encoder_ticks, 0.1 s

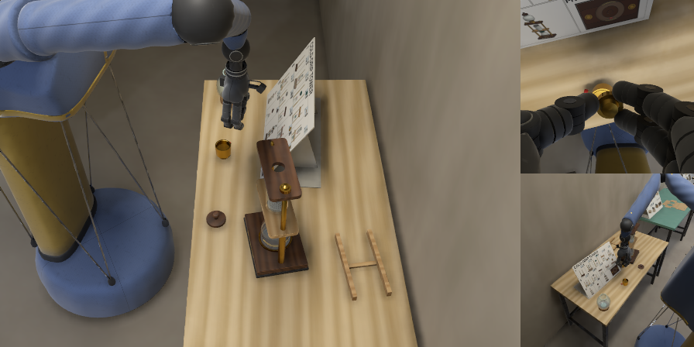R joints 111 9 -124 120 -54 4 -68, 569 54 190, -1 0 -100, -11 -99 0, 13, tips 0 -19 176, 15 14 178, -15 18 179. Torso joints 733. Base. Camera 924 -1182 1421, -15 64 -75, 97 23 1
3309,2152,638,3413,1435,2093,1275,13,0,-19,176,15,14,178,-15,18,179,733,0,0,2048

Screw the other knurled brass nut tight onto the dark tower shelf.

3351,2196,632,3420,1434,2133,1145,0,0,-7,172,15,5,174,-15,7,175,733,0,0,2048
